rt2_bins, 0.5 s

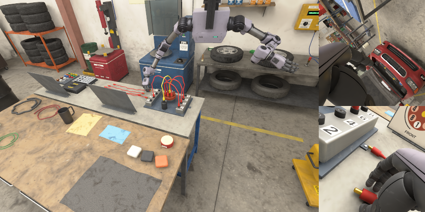R 140 -589 17, 7 19 -98, 100 -6 6, 30, tips 15 24 124, 22 69 125, 5 69 125, -11 40 66, -27 38 59. L 318 585 446, -25 95 -18, -93 -19 30, 96, tips 15 12 123, 26 -105 124, 5 -106 125, -16 -106 122, -40 -102 103. Base. Camera 1628 20 1019, -75 -25 -61, -26 96 -8

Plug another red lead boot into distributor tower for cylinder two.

0 128 128 126 128 128 128 197 128 131 128 128 125 128 128 124 128 128 128 128 128 128 128 128 128 128 128 128 128 0 128 128 128 128 128 128 128 128 128 128 128 128 128 128 128 128 128 128
